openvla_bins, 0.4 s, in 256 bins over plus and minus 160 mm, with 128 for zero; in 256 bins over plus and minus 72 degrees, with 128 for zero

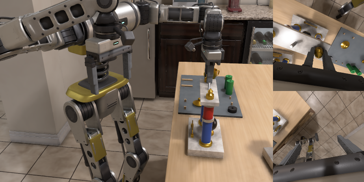R -65 -25 741, 3 90 44, -65 35 -68, 110. L 271 -48 1068, 3 90 44, 1 -44 90, 24. Camera 668, -3 -90 -44

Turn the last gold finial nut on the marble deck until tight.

128 128 128 128 128 128 255 128 128 128 129 140 133 32
